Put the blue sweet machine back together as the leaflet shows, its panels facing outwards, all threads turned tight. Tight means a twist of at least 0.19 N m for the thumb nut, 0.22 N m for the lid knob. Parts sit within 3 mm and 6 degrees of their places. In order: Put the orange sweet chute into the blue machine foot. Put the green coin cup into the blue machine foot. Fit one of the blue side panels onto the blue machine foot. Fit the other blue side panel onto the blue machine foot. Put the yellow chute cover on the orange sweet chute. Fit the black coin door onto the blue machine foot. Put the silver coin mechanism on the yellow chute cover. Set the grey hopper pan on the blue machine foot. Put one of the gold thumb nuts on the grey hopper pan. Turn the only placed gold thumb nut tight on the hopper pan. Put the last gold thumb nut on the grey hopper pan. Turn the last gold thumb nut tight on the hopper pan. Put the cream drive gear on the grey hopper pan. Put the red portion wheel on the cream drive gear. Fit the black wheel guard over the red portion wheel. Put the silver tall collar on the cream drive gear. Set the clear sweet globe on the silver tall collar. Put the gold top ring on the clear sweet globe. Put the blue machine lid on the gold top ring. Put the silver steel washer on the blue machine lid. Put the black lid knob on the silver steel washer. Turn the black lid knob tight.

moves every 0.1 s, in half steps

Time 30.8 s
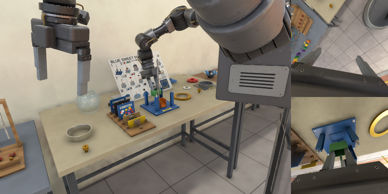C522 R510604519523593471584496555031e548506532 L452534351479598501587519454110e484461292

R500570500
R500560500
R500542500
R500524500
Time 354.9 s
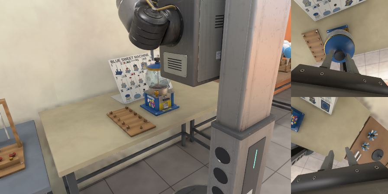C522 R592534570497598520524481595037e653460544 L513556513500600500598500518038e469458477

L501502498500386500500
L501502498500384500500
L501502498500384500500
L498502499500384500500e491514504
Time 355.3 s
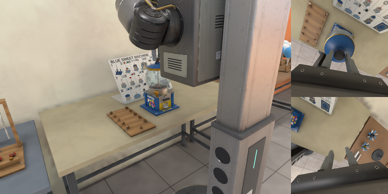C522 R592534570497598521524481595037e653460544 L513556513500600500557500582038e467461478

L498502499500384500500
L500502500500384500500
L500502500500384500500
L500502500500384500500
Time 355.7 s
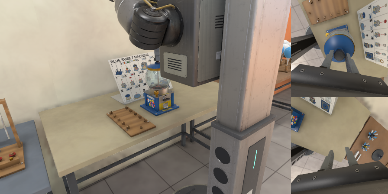C522 R592534570497598521524481595037e653460544 L513556513500600500482500598038e465464479

L500502500500384500500e495512504
L500502500500384500500
L500502500500386500500
L501502498500392500500
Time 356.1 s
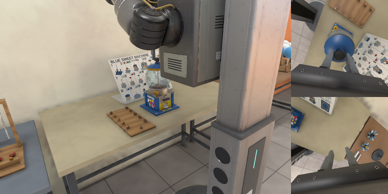C522 R592534570497598521524481595037e653460544 L513556513500600501418500557038e464467481

L498500499500430500500
L498502499498468499500
hold
L501502498500500500500
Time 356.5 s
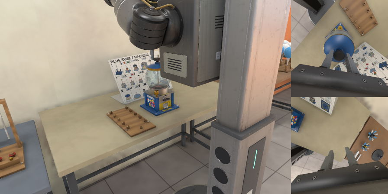C522 R592534570497598521524481595037e653460544 L513556513500600500407500537038e463469481

hold
hold
L500502500500500500462
hold
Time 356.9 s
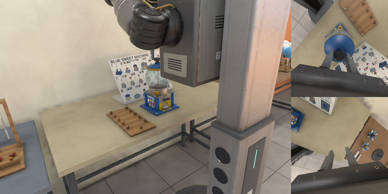C522 R592534570497598521524481595037e653460544 L513556513500600500407500538033e463469481

hold
hold
L500502500500524500500
L500502500500566500500e507484495
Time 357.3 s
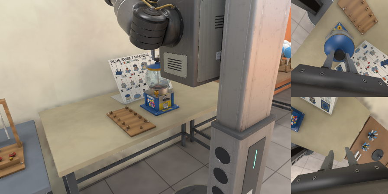C522 R592534570497598521524481595037e653460544 L513556513500600500412500547033e463469481

L500502500500600500500
L500502500500614500500
L500502500500614500500
L500502500500614500500e510482494
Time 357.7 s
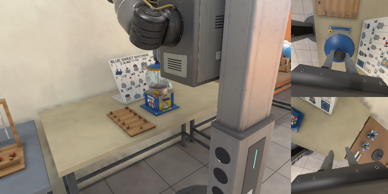C522 R592534570497598521524481595037e653460544 L513556513500600500468500595033e464466480

L500502500500616500500
L500502500500616500500
L500502500500614500500e510482494
L500502500500614500500
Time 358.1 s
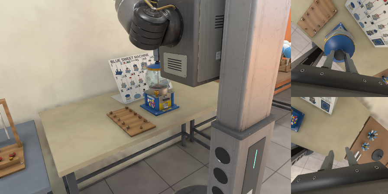C522 R592534570497598521524481595037e653460544 L513556513500600500544500590033e466462479

L500502500500616500500
L500502500500616500500e513482493
L500502500500616500500
L500502500500614500500
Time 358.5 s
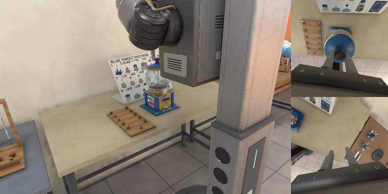C522 R592534570497598520524481595037e653460544 L513556513500600500595500533033e469459478

L500500500500614500500
L500500500500616500500e515480492
L500500500500616500500
L500500500500616500500
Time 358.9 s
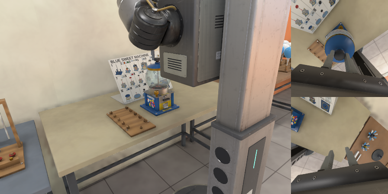C522 R592534570497598521524481595037e653460544 L513556513500600500590500457033e471455476

L500500500500616500500e516482491
L500500500500616500500
L500500500500616500500
L500500500500616500500
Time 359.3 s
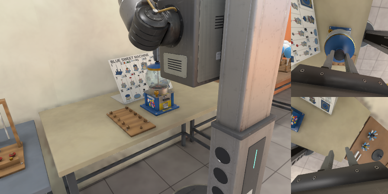C522 R592534570497598521524481595037e653460544 L513556513500600500533500405033e474453475

L500500500500614500500e520480493
L500500500500614500500
L500500500500614500500
L500500500500616500500
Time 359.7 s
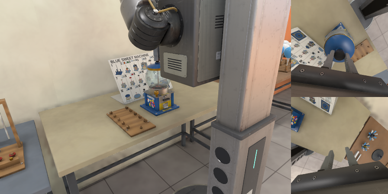C522 R592534570497598520524481595037e653460544 L513556513500600500457500410033e478449474

L500500500500616500500e521482491
L500500500500616500500
L500500500500592500500
L500500500500548500500
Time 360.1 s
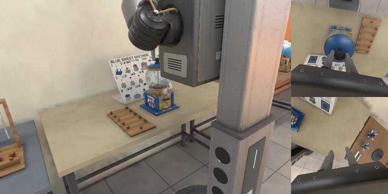C522 R592534570497598520524481595037e653460544 L513556513500600500410500457033e481447472

L500500500500516500500
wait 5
L500498500
hold
hold
L500498500500500500510
L500498500500500500505
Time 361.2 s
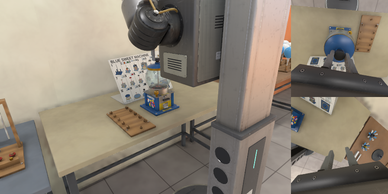C522 R592534570497598520524481595037e653460544 L513556513500600500408500460033e482446472

hold
hold
L498502499500476500500
L498502499500434500500
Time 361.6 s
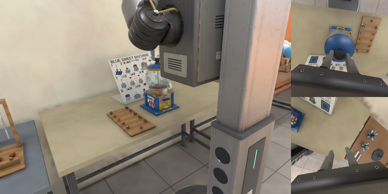C522 R592534570497598521524481595037e653460544 L513556513500600500413500451038e481446472

L500502500500400500500e486510506
L500502500500386500500
L501504498500386500500
L501504498500386500500
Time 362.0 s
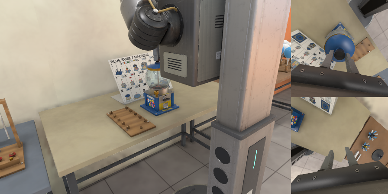C522 R592534570497598521524481595037e653460544 L513556513500600500470500405038e478449473

L500502500500384500500e484514505
L498500499500384500500
L498502499500384500500
L501502498500386500500
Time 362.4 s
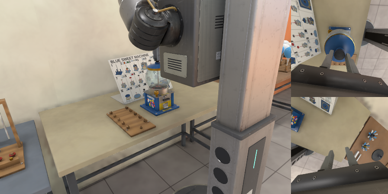C522 R592534570497598521524481595037e653460544 L513556513500600500546500411038e474452475

L500502500500386500500e487514507
L500502500500384500500
L500502500500384500500
L500502500500386500500
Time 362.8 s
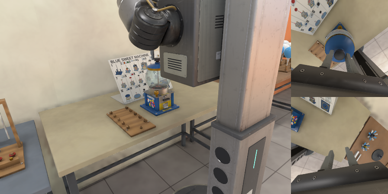C522 R592534570497598521524481595037e653460544 L513556513500600500595500470038e471455476

L500502500500386500500e490514506
L500502500500384500500
L500502500500384500500
L500502500500384500500
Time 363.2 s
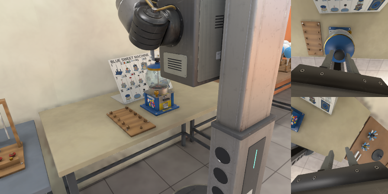C522 R592534570497598521524481595037e653460544 L513556513501600500588500547038e468459477

L500502500500386500500e493514505
L500502500500386500500
L501502498499386502500
L501502498500386500500
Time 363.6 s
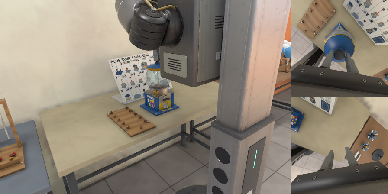C522 R592534570497598521524481595037e653460544 L513556513500600500531500595038e466462479

L500502500500386500500e492514507
L498502499500384500500
L498502499500386500500
L501502498500384500500
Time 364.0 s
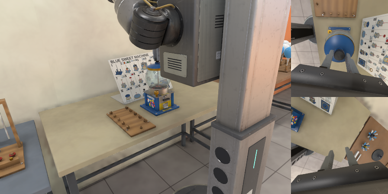C522 R592534570497598521524481595037e653460544 L513556513500600501455500589038e464465480

L500502500500384500500e495514504
L500502500500384500500
L498502499500408500500
L500500500500450500500
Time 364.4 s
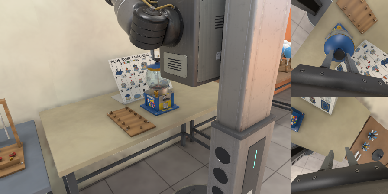C522 R592534570497598520524481595037e653460544 L513556513500600500408500540038e463468481

hold
hold
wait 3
L499504497
hold
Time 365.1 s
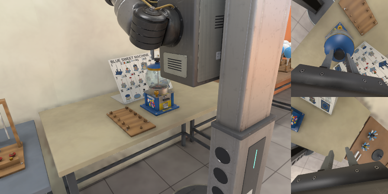C522 R592534570497598521524481595037e653460544 L513556513500600500408500538038e463469481

L500504500
hold
L500502500
hold
L501502498500500500462
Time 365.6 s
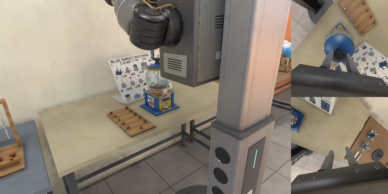C522 R592534570497598520524481595037e653460544 L513556513500600500408500538038e463469481

hold
L500502500
hold
hold
hold
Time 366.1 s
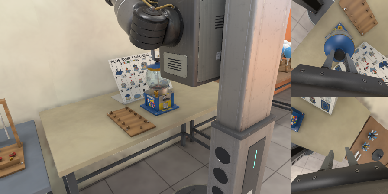C522 R592534570497598521524481595037e653460544 L513556513500600500408500538033e463469481

L500502500500524500500
L500502500500568500500
L500502500500604500500e506482494
L500502500498620499500
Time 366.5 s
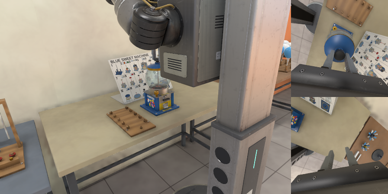C522 R592534570497598521524481595037e653460544 L513556513500600500436499577033e464467481

L500502500498622499500
L500500500498622499500e509480491
L500500500498620499500
L500500500500622500500
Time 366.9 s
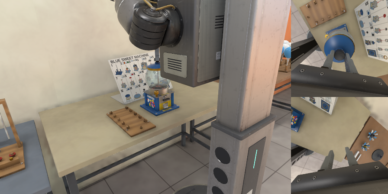C522 R592534570497598521524481595037e653460544 L513556513500600500513500599033e466464479

L500500500500622500500
L500500500500622500500e513480493
L500500500500622500500
L500500500500622500500
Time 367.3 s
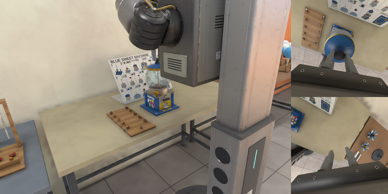C522 R592534570497598521524481595037e653460544 L513556513500600500582500558033e467460478

L500500500500622500500e515480492
L500500500500622500500
L500500500500622500500
L500500500500622500500
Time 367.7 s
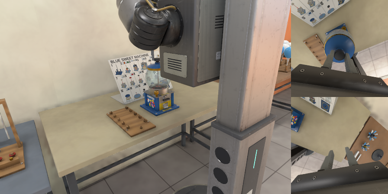C522 R592534570497598520524481595037e653460544 L513556513500600500598500479033e470457477

L500500500500622500500e520478493
L500500500500620500500
L500500500500622500500
L500500500500622500500
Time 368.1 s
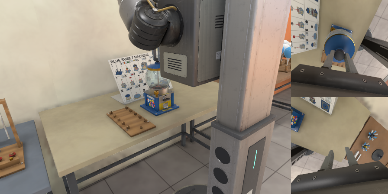C522 R592534570497598521524481595037e653460544 L513556513500600500551500414033e473453476

L500500500500622500500e519480490
L500500500500622500500
L498500499500624500500
L498500499500626500500
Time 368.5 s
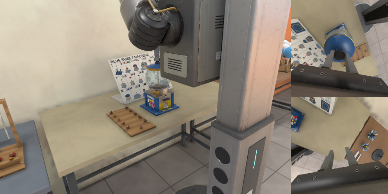C522 R592534570497598521524481595037e653460544 L513556513500600500474500404033e477450474

L500500500500602500500e518482492
L500500500500560500500
hold
hold
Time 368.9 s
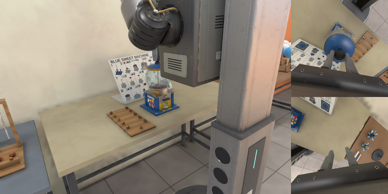C522 R592534570497598521524481595037e653460544 L513556513500600500442500418033e479448473

hold
L500500500500532500500
L500500500500556500500
L501500498500550500500
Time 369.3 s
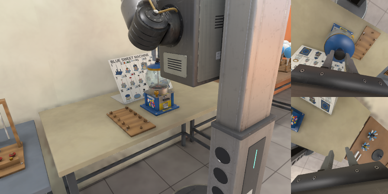C522 R592534570497598521524481595037e653460544 L513556513500600500426500433034e480448473

L501500498500524500500
hold
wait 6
L501500498500502500510
hold
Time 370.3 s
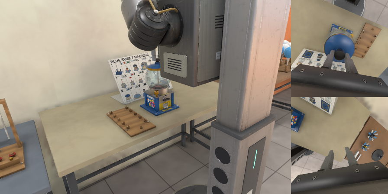C522 R592534570497598520524481595037e653460544 L513556513500600500422500437033e480447473

hold
L498500499
hold
hold
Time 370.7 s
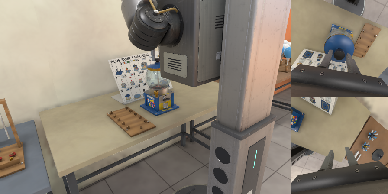C522 R592534570497598521524481595037e653460544 L513556513500600500422500437043e480447473

hold
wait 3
L500504500
hold
hold
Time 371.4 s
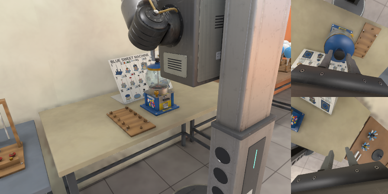C522 R592534570497598520524481595037e653460544 L513556513500600500422500437043e480447473

hold
L501478498500492500540
L500456496500484500540
L500444484500476500540
L497450467500472500538
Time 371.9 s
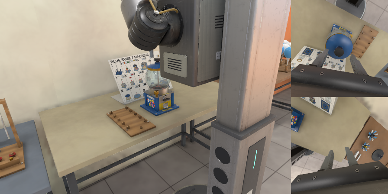C522 R592534570497598520524481595037e653460544 L513549512500600500428500431077e479444469

L500460441500468500500e481464451
L498474419500466500500e476466448
L499482404500464500500e473468445
L500484400500462500500e471470444
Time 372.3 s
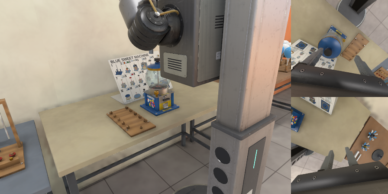C522 R592534570497598520524481595037e653460544 L513543498500600500446500416100e475437459

L500486400500462500500e474472443
L499486404498464499500e478474445
L499490422498472499500e484478453
L500492441498478499500
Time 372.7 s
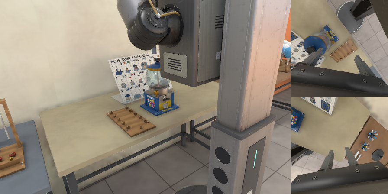C522 R592534570497598520524481595037e653460544 L512540479500600500467500406100e470432448

L499498468
L499500488
hold
hold
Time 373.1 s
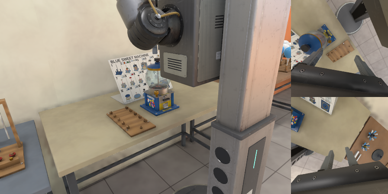C522 R592534570497598520524481595037e653460544 L512539475500600500472500404100e469431445

L500502500
hold
hold
hold
